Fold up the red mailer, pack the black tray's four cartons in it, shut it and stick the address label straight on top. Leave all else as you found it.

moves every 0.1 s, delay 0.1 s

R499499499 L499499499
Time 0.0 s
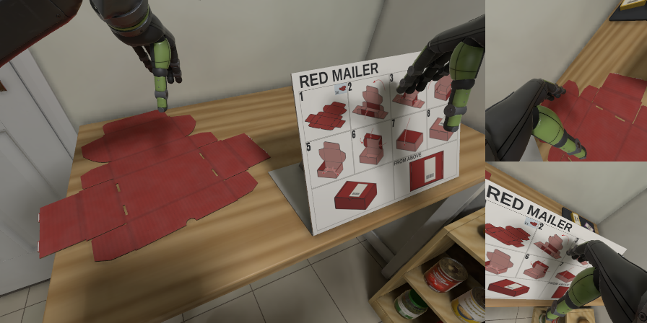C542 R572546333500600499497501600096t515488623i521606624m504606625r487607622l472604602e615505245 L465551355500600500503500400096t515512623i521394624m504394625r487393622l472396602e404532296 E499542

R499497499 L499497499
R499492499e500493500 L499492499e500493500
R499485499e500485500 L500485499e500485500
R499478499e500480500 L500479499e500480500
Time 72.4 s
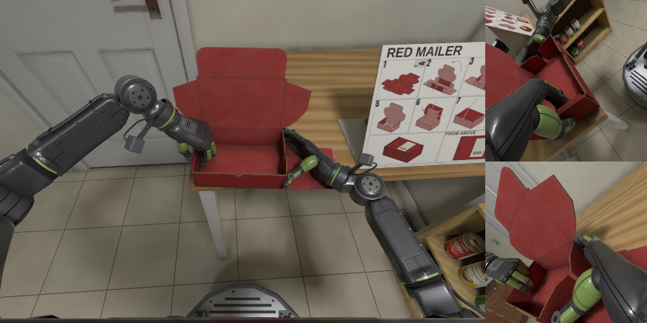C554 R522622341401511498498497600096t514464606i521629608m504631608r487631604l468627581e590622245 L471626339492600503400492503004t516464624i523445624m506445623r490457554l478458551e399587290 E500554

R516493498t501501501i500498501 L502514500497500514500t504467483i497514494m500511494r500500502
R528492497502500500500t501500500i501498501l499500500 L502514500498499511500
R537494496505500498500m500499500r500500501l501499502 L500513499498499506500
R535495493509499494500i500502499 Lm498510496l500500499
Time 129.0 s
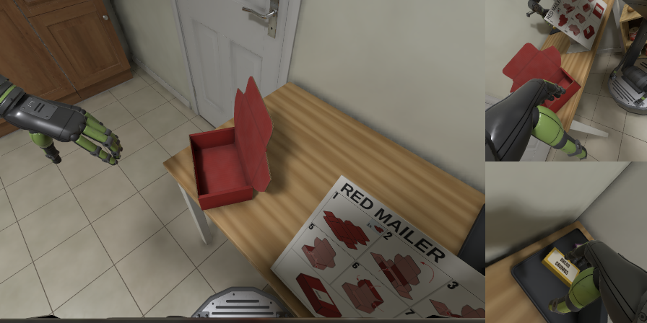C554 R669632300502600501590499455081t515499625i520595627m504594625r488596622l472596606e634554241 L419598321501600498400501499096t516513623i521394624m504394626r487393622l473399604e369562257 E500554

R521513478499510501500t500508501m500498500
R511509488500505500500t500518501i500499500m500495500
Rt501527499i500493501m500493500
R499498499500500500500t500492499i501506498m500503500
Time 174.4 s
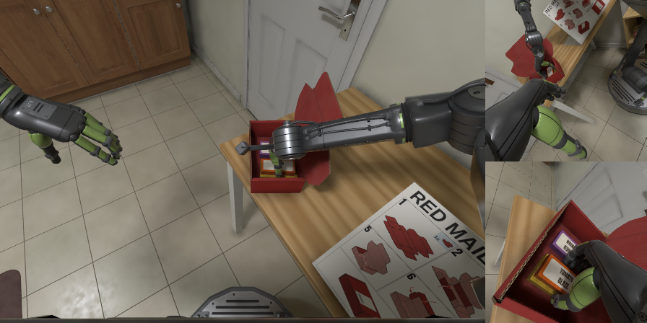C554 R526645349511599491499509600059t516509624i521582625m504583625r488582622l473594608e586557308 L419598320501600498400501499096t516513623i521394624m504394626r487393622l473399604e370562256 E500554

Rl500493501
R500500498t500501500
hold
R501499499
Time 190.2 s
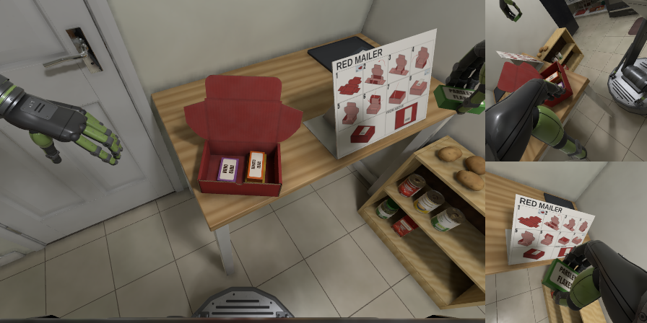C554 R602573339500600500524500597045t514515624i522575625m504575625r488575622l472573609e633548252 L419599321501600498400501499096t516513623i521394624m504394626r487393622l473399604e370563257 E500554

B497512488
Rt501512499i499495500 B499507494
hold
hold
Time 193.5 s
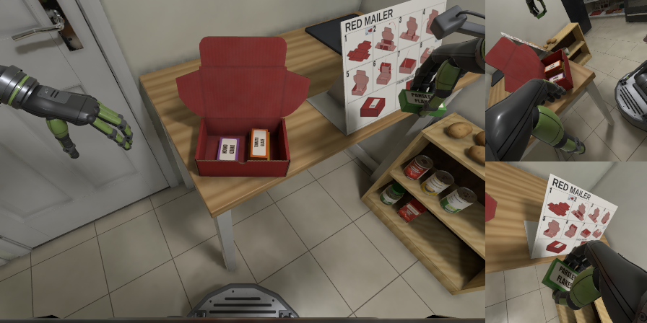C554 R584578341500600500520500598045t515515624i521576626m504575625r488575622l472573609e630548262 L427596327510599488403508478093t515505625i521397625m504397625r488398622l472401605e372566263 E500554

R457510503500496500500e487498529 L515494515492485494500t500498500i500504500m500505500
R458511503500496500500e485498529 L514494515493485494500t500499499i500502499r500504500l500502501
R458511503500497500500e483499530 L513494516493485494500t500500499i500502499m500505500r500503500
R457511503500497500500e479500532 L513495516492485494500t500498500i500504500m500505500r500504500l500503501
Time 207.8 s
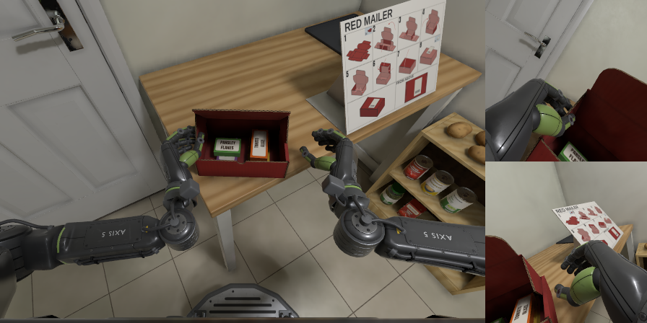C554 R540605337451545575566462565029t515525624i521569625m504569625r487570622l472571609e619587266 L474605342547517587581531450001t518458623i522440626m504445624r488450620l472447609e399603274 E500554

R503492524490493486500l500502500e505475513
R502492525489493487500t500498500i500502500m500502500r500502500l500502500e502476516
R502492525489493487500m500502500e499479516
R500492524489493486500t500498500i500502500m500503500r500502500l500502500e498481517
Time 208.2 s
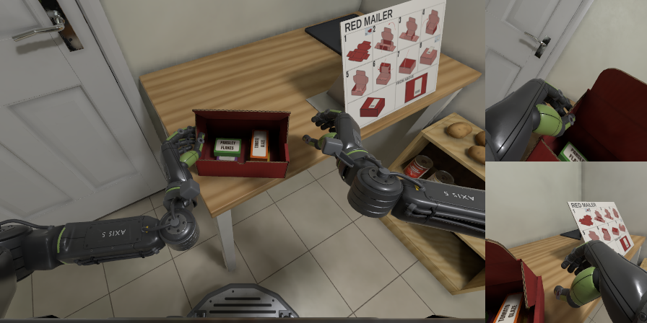C554 R541603347455565561549461578034t515522624i521571625m504571625r487572622l472574609e622577271 L474605342547517587581531450001t518458623i522440626m504445624r488450620l472447609e399603274 E500554

R499492520490493486500
R497491515490493487500t500497500i500503500m500503500r500503500l500503500
R494484509489493487500
R491475503489493486500t500496500i500504500m500503500r500504500l500504500
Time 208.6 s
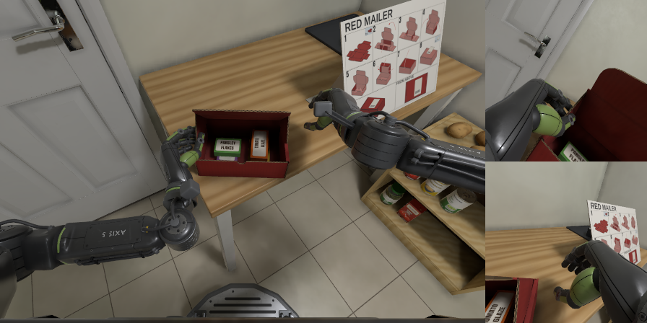C554 R542600356465582545533466588039t515520624i521574625m504574625r487574622l472576609e620569278 L474605342547517587581531450001t518458623i522440626m504445624r488450620l472447609e399603274 E500554

R483464497490493487500
R477456492490493487500t500496500i500504500m500503500r500504500l500504500e480468530
R471457489490493487500e472464533
R466462487490493487500t500496500i500503500m500503500r500503500l500503500
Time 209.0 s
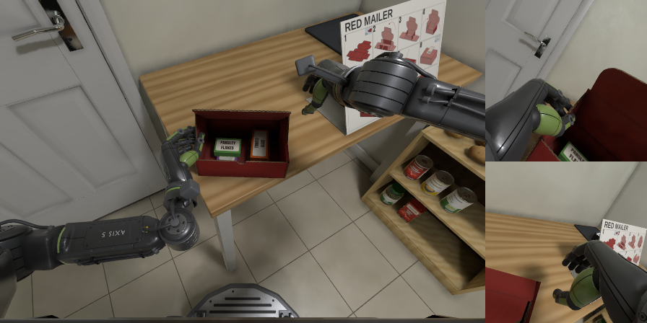C554 R535586355479594528517475595046t515516624i521578625m504578625r487578622l472581609e613558290 L474605342547517587581531450001t518458623i522440626m504445624r488450620l472447609e399603274 E500554

R460470485490494488500
R454478484491494489500t500497500i500502500m500503500r500502500l500502500
R449486489494495491500
R447494494496497494500t500498500i500502500m500502500r500502500l500502500e446484523
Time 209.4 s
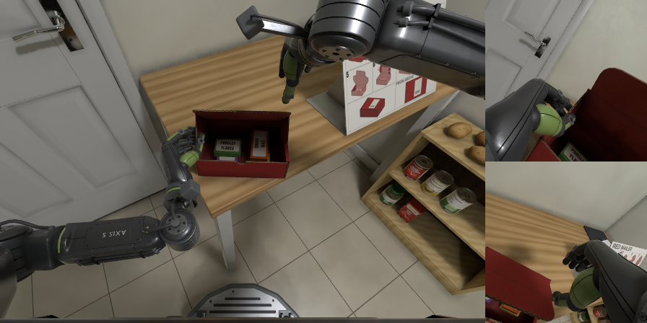C554 R519574349495599513504487599053t515513624i521581625m504581625r487581622l472584609e595545304 L474606342547517587581531450000t519458623i522440626m504446624r488450620l472447609e399604274 E500554

R447501498498499497500
R452504500
R471503500
hold
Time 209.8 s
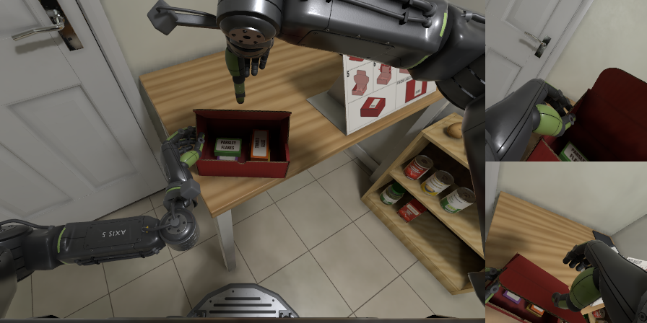C554 R497573347501600509500491600057t515511624i521583625m504583625r487583622l472586609e572540313 L474605342547517587581531450000t519459623i522441626m504446624r488450620l472447609e400604274 E500554

R501499499
hold
hold
hold
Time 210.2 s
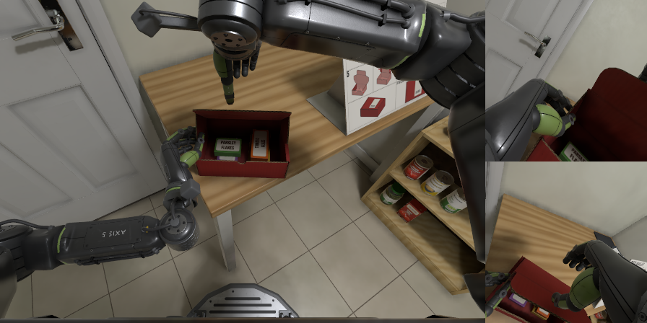C554 R494573347500600509501491600057t515511624i521583625m504583625r487583622l472586609e570541313 L474606342547517587581531450000t519459623i522441626m504446624r488450620l472447609e399604274 E500554

R502507496498501500500t500497500i500503500m500503500r500503500l501502500 Lt500494498i499507498m500501500
R503514493496502500500 Lt500499500i500500501m500499500
R502511495 Lt500502500i500498500m500498500r500498500l500498500
Lt500504500i500496499m500495500r500495500l500495500
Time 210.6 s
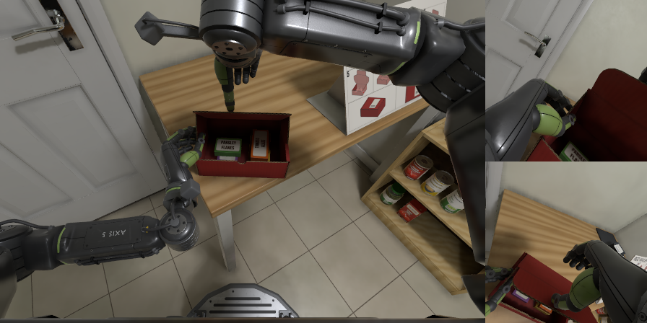C554 R495577346500600506502494600061t515509624i521585625m504585625r487586622l473588609e570542313 L474606342547518587581531450002t519460623i522439627m504445624r488450620l472447609e400603274 E500554

Lt499511500i500490499m500489500r500489500l500484500
Lt497513501i500491499m500489501r500485501
Rt500498501 Li500496500r500487501
L500498498t497505501i500501500l500496500
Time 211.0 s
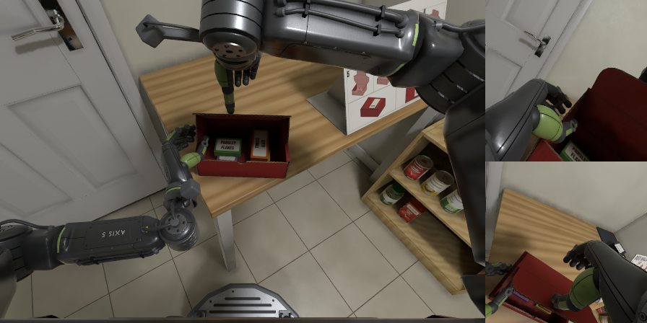C554 R495577345500600505502495600061t515509624i521585625m504585625r487586622l473588609e570543313 L474606342547518586581531450023t518471624i522430625m504434625r488436621l472432609e399603274 E500554

L499499490
L497501483
L495501481
L492501483500501502500
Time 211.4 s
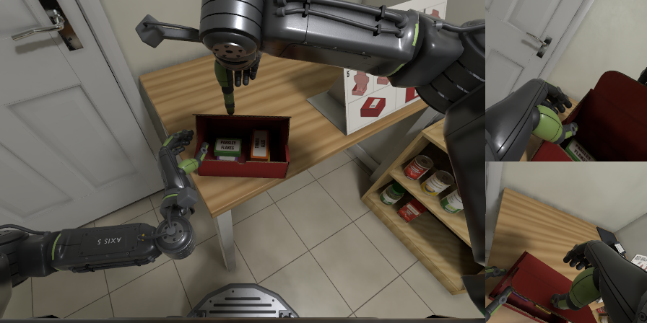C554 R494577345500600505502495600062t515508625i521585625m504585625r487586622l473588609e570543313 L473607337547518586581531450026t515474625i522432625m504433625r488432621l472430610e398604272 E500554

L487498491498504506500
R501500498t500497499i500501500m500501500r500501500l500501500 L481496499497507510500
R500507493497500500500t500496499 L475494503497508512500e465462491
R500514487495500500500t500495499i500502500m500502500r500502500l500502500 L473493505497508512500t500501500i499499500m500498500r500499500l500499500
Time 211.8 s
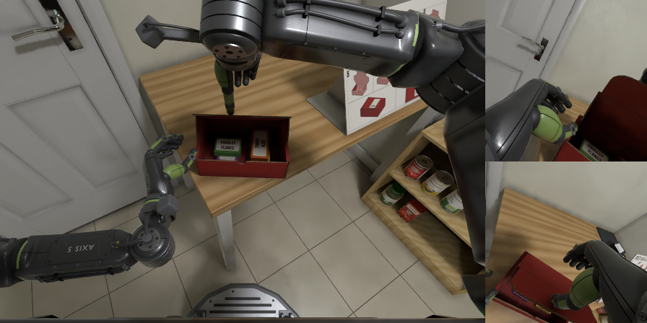C554 R495578345500600505502495600062t515508625i521586625m504586625r487586622l473589609e570543313 L466606335550526582573538443026t515474625i522432625m504433625r488432621l472430609e390598267 E500554

R501518485494500501500t501495500 L483495509496509513500
R501519486494500501500t501495500i500502500m500502500r500502500l500501500 L495498513495509515500t500502500i500498500m500498500r500498500l500498500
R501519487495500500500e501507500 L501499515496509515500r500499500
R501520488497500500500t501496500l500502499e500508500 L501500515496510515500t500502500m500499500r500498500l500498500e493480503
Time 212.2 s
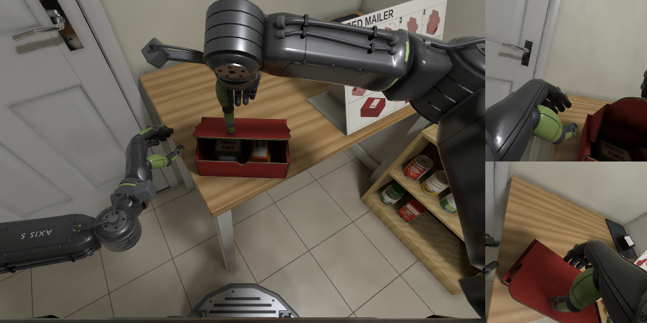C554 R494586339500600496502504600069t515504624i521588625m503588625r487589622l473590609e571548314 L460606339554542573556547432030t515476625i521431625m504431625r488430621l472428610e379583264 E500554

R501519489498500500500i500501500m501501500 L500500514495510515500i500499500m500499500r500499500
R501519489r501501500 L499499515495510515500t500502500i500498500m500498500r500498500l500498500
R501522489499500500500i500501500m500501500 L500500514495510515500t500501500r500499500
R500520491500500500500i500501500m500501500r500502500l500501500 L500499514496509515500t500502500i500498500m500498500r500498500l501498500
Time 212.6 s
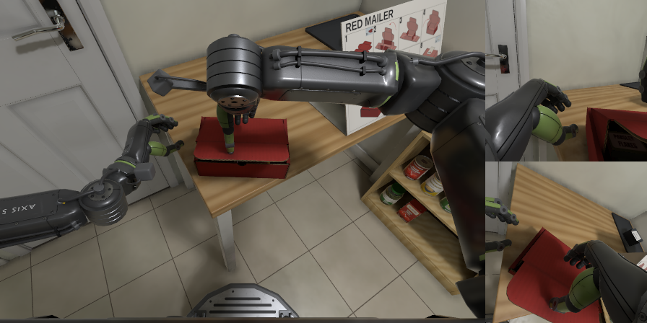C554 R494595334500600492502508600072t516502624i521589625m504589625r488589622l473591608e571552313 L459608346553559561533552421033t515477625i521429625m504429625r487428621l472426610e376575265 E500554

R501520492502500500500i500501500m500501500 L500499514496509515500t500501500r500499500
R501519493505500500500t500498500i500501500m500502500l500501500 L500500514496510515500
R501520493505500500500i500501500m500501500 L499499514496510515500
R500519494505500500500i500501500m500501500 L499499513495510516500
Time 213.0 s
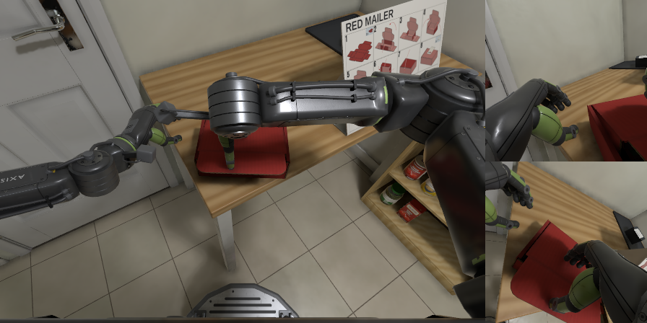C554 R494604331500600496502504600074t516501624i521590625m504590625r487591622l473593608e571557313 L459609352546574549509551415036t515478625i521427625m504427625r487427621l473425610e376569268 E500554

R501516496506500500500 L499500513495510516500
R501511498508500500500i500501500m500501500r500501500l500501500e497503500 L498500513496510515500e505476516
R501509498509500500500t499500500 L497500512496509515500e506475516
R501508498509500500500i500501500m500501500r500502500 L497499512495509515500
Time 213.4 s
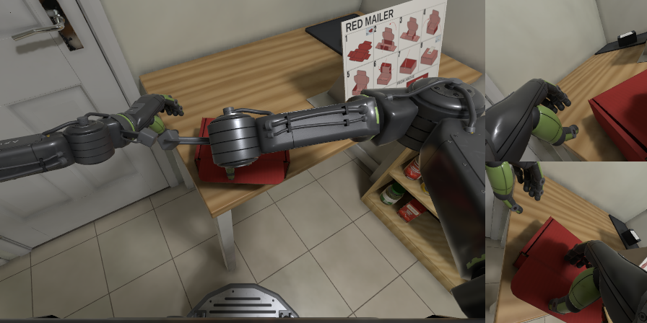C554 R494611330500600506502494600077t516499624i521591625m504591625r487591622l473593608e570561313 L457609358534586538485545412036t515478625i521427625m504427625r487427621l473425610e377560274 E500554

R501507498510500500500 L499500512495510515500
R501506498512500499500i500502500m500501500l500502499 L499500512495510515500
R502505499512500499500m500501500 L501501512495511514500
R502505500512500500500t500501500i500502500m500503500r500502500l499504499 L502501512496512512500
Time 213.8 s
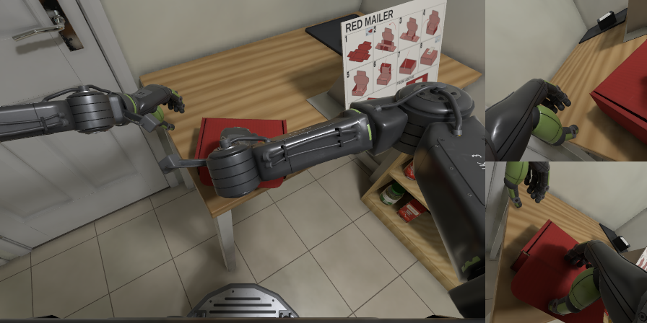C554 R494614330500598522502478598078t515499624i521592626m504592625r487593622l473592608e568563313 L455610363519595527463532413036t515478625i521427625m504427625r487427621l473425610e381549282 E500554

R502505501511501500500m500502500 L504500512497511508500
R501505502509501499500 L506500510497511504500e519476515
R501505503508500499500 L507501508497511503500e522477516
R501504503506500500500t500500501i500502500m500502500r500502500l500501499 L506500509497509503500e521481514
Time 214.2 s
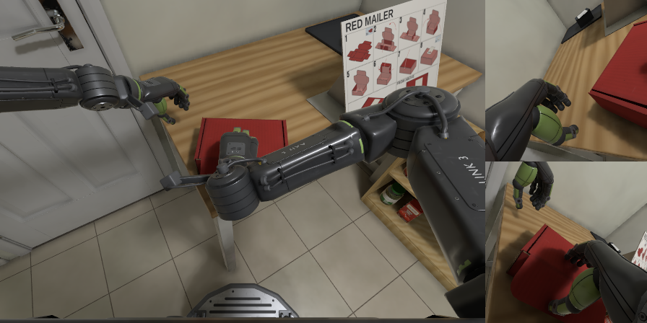C554 R494615331501594535502465594081t515498624i521594626m504594625r487595622l472596607e566565313 L456611368513597519445523420036t515478625i521427625m504427625r487427621l473425610e390536290 E500554

R502502502505500500500t500500501 L507498509498508502500e514495511
Rl500501500 L509499507498508501500
R502501501503500499500l501499501 L509500506498508501500
R501501501503500499500t500499500i500502500m500502500r500502500l501500500 L508500506498508502500
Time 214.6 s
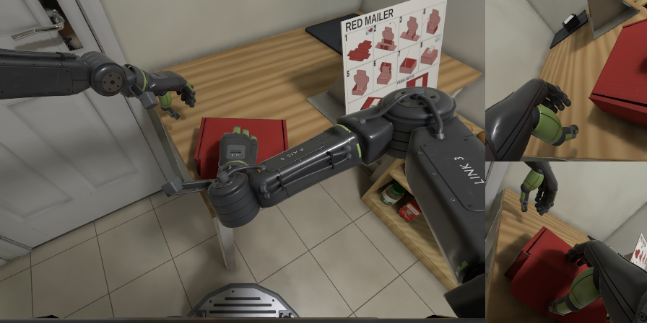C554 R494615332500592540502460592084t515497624i521596626m504596625r487596622l472597606e565565313 L459611372512598515435519426036t515478625i521427625m504427625r487427621l473425610e395534294 E500554

R502501501l500502499 L513500509497511503500
R502501501500501500500t500498500i500503500m500503500r500503499l499504498e499496501 L520501513496515503500
R502501501499501500500t501497500l499504498e498498500 L523502512496518503500
R502501499499500500500t500495500i500503500m500503500r500503500l499504498e502500500 L523502509496518503500
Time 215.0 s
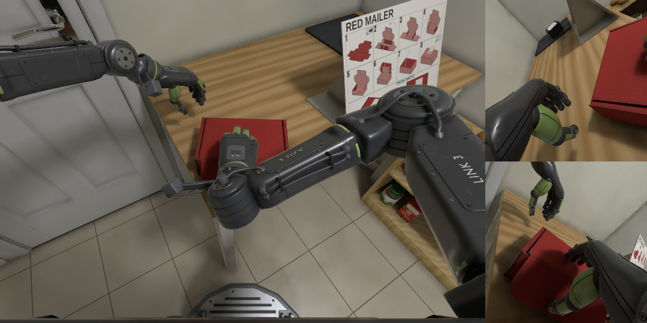C554 R494615332501591541502459591088t515496624i521599626m504598625r487599622l473597606e564565313 L465612377510599507422512439036t515478625i521427625m504427625r487427621l473425610e399545300 E500554

R502501497499500500500 L523503504496518504500
R502500496499500500500t501495499i500503500m500503500r500503500l500505497 L524505501497518504500
R501499495499500500500l500504498 L527507500497517504500
R501499494498500500500t501495498i499502499m500504500r500503500l500505497 L530509498496516504500
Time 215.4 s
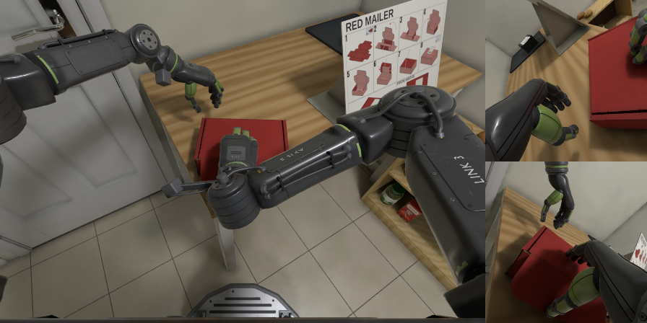C554 R494615331500592539502461592096t515491624i522603625m504602625r487602622l473599605e564565313 L475614379505600499408504462036t515478625i521427625m504427625r487427621l473425610e413552307 E500554

R501499493l499504498 L533507496496514503500
R501499493499501500500t500496498i500504498m500503500r500503500l499504498 L534504494498511502500
R500498491499501500500m500502500 L533499492499506502500e527498505
R500497491498500500500t499500500e498499500 L529496489e515494503
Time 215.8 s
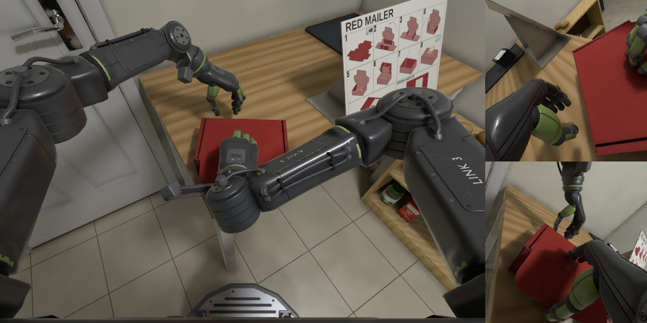C554 R494615328501593536503464593096t516486622i521601626m504605625r487606622l472603603e564565313 L489617377500600493402499480036t515478625i521427625m504427625r487427621l473425610e430556313 E500554

R500497493t500502501i500505498 L518495491e506497501
Le502499500
Rt500502501i500505498
hold
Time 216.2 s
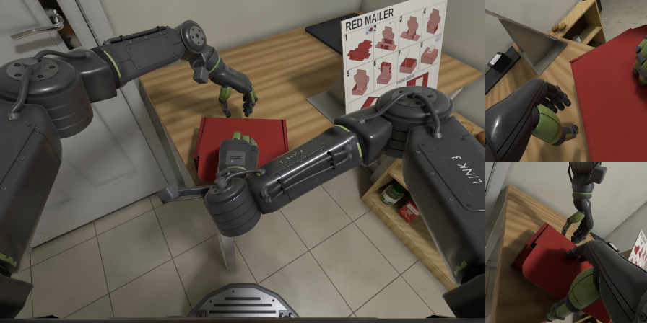C554 R494614326500594535502465594096t515487622i521604625m504607625r487607622l472604602e563565313 L496616375499600493402498481036t515478625i521427625m504427625r487427621l473425610e433554314 E500554

Ri501504498
Ri501505498
hold
R501500500 L499499499
hold
Ri500505498
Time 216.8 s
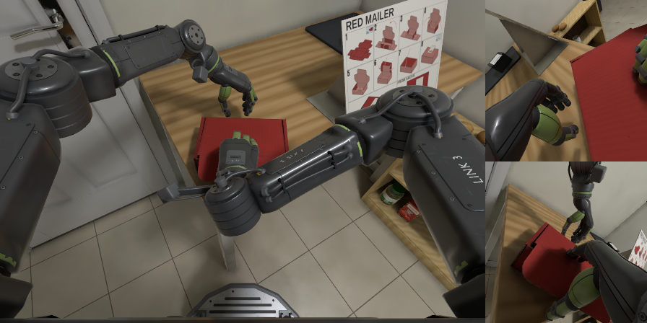C554 R494614326500594535502465594096t515488623i521605624m504606625r487607622l472604602e563565313 L495616375499600493402498480036t515478625i521427625m504427625r487427621l473425610e433554314 E500554

hold
Ri500503499
R500500500i500500501 L501499498500501500500
R499501502501501500500 L500498494500503499500
R499501506503501500500 L500498489501506499500
R499495510505500499500 L499499487501507500500
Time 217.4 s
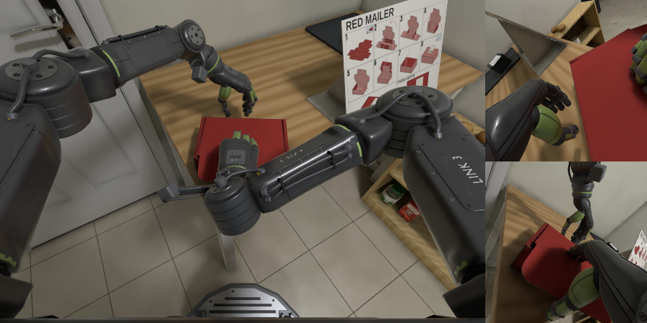C554 R494614327501593536503464593096t515488623i521606624m504606625r487607622l472604602e563565313 L495616374500600493402499483036t515478625i521427625m504427625r487427621l473425610e432554314 E500554

R500489514507500500500 L499499489500506500500
R501487516505500500500 L500499493499504500500
R502488518t500505502i500499501m500499500r501499500l500499500 L501500495499502500500
R502488518t500509503e506489500 Lt503501500i501501500
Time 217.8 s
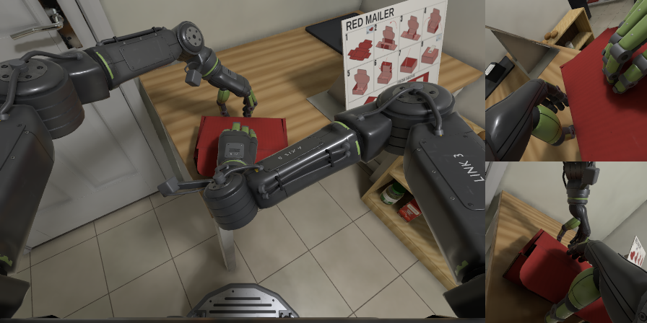C554 R494611332501591542502458591096t515482621i521606624m504606625r487607622l472604602e563563313 L495616370500600494400499491035t512478624i520427625m504427625r487427621l473425610e430554313 E500554

R502488518499501501500t500514505i500496502m500496500r500497500l500498501e507488500 Lt504501500
R501489515t500515505r500497500l501497502 Lt504502500
R501491512499500500500t500506502i500495501m500495500r500495500l500498501 Lt504502500
R501492509500500500500t500504501i500498500m500499500r500494500l500496502 L501499497t504501500
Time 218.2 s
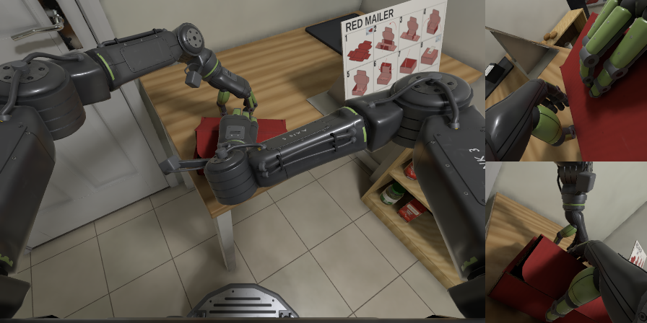C554 R494608339501591541503459591096t515489623i521603625m504603625r488603622l472602603e566559313 L495616370500600493400499491035t513478624i521428625m504427625r487427621l473425610e430555313 E500554

R501495507502500500500t500507502i500497501m500499501r500496500 Lt504501500i501500500
R501496507503500500500t501510503i500498501
R501498507t501511503i500496501m500497500r500497500l500498501 Lt504501501
R501501508497501501500i500496501l500498501
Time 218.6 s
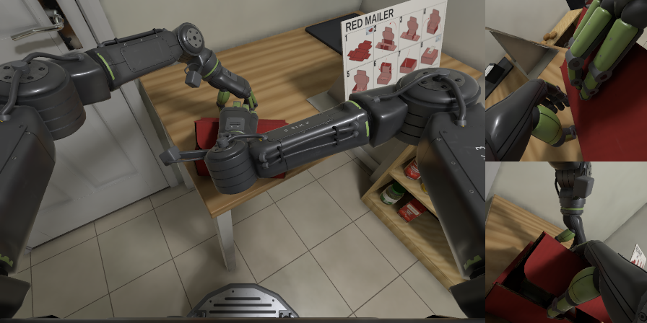C554 R494606342501590543503457590093t515493624i521600626m504601626r488598622l472598605e567558313 L495616370500600493400499492036t515479624i521428625m504427625r487427621l473425610e430555313 E500554

R501503509492500501500
R501505507489500501500t500505501i500498500m500499500 Lt504500500
R501505504489500500500e504499499
R501505502489500500500e503499499 Li500499500
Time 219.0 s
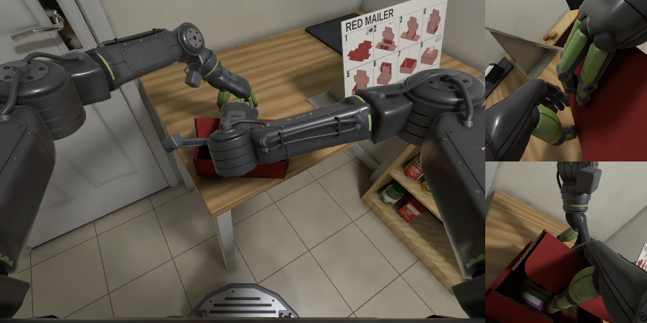C554 R494607345501594533503467594085t515498626i521597627m504599625r488596622l472596606e569558313 L495616370500600493400499492036t515479625i521428625m504427625r487427621l473425610e430555313 E500554

R501507501489500501500i500495500m500499500r500498500l500499501e503501499
R501508500488500501500i500494501e502500500
R501509499487500500500t500502500i500495501r500497501e501501500 L501499498t503503500i500496500m500497500r500497500l500497500
R500509498487500500500 L501498501
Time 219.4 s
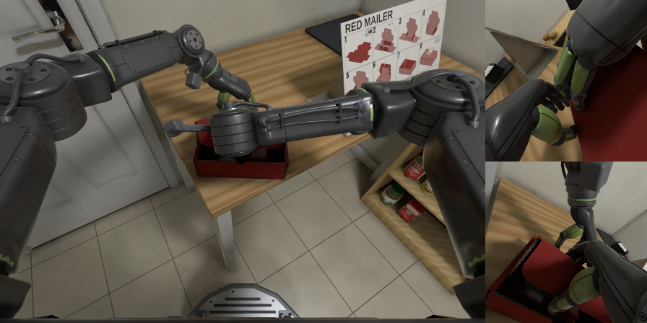C554 R494609346500598520503480598087t515497626i521599625m504600625r488596621l472596607e570557313 L495617370500600493400499492036t515479624i521428625m504427625r487427621l473425610e430555313 E500554

R501511497486500501500 L502497505t504506500i500493500m500496500r500495500l500496500
R501511496486500501500t500505501m500499501r500499500 L501498507t503506500i500496500r500497500
R501511495486500500500t500504501i500496501m500498501 L500497508t501505500i500499500
R501512494485500500500t500502501i500498501m500498501r500499500 Lt498501500
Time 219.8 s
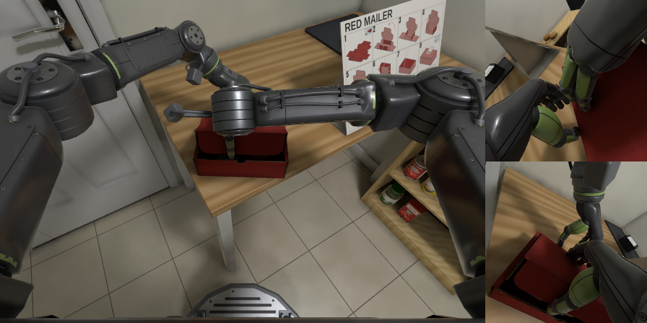C554 R494609346500600507503493600093t515494625i521601625m504602624r487597621l472595607e570557314 L495616373500600493400499492046t518484624i521421625m504423625r487422622l473421610e433556314 E500554

R501512493485500501500t500499500i500500501m500498500r500500501l500502499 Lt497499500
R501514492486500500500t501500500i500501500m500499501r500501501l500503499
R501514492488500500500t500502501
Rr500501500 Lt499499500
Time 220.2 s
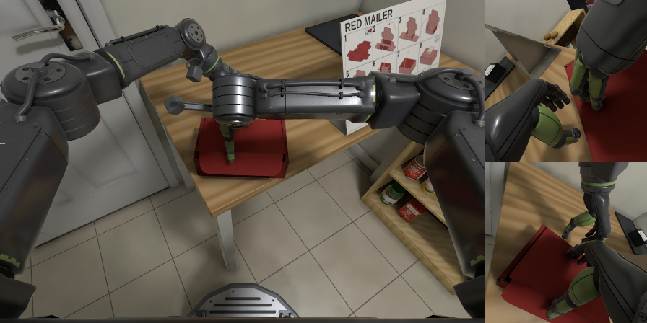C554 R494611344500600495503505600096t515491624i521604625m504607623r487599622l472597606e570558314 L495616374500600493400499492047t516485624i521422625m504423625r487422621l473420610e435556314 E500554

R501505493496500500500t500502500i500497501m500494502r500502500l500503498 L498494499t500498500r500501500l500501500
R501498490501500500500i500495501m500492503 L489480499t500494500i500503500m500501500
R500490488506500500500t500502500i500494501m500494503r500499500l500502499 L480468497t500496500i500504500m500503500r500503500l500503500
R499483488510500500500t500505501i500495501m500495501 L477467491t500496500i500502500m500502500r500503500e474480494
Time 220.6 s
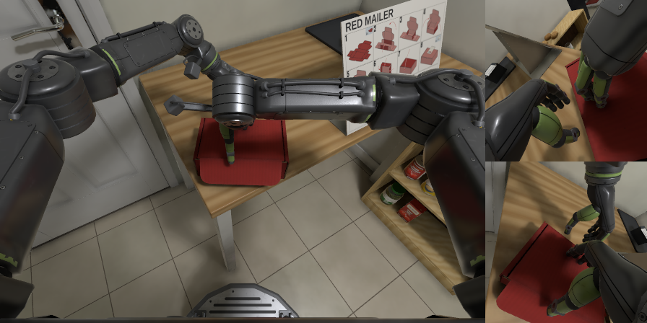C554 R494610341500600494503506600096t515493624i521602625m504606624r487601622l472598606e570558313 L493612373500600493400499492044t515483624i521423625m504423625r487423622l473421610e433554313 E500554

R499482489510500500500t500510502i500495501m500496500 L479474487t500501500m501500500e475483494
R500488493506500500500 L488486491t500496499i500502500m500501500e486490495
Rt500507501i500497500 Lt500501500i500501500e499497499
Rt500494498i500503499m500499500e500499500 Lt500501500
